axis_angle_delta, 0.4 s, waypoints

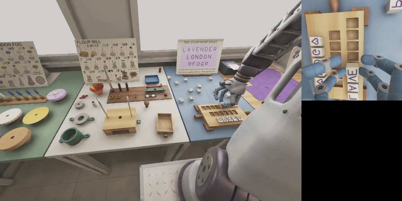R 655 -256 61, -10 14 -98, 100 0 -10, 33, tips 18 -25 131, 18 24 131, -18 21 147, -18 -19 147. Base. Camera 322 182 489, 67 -7 -73, -10 -99 0

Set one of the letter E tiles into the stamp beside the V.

position: 0.1 -0.3 -0.6; rotation: 0.86 0.52 0.00 0.9; gripper: 3.3; thumb: 0.0 0.0 0.0; index: 0.0 0.0 0.0; middle: 0.0 -0.6 -0.2; ring: 0.0 0.7 -0.2
base: 0.0 0.0 0.0
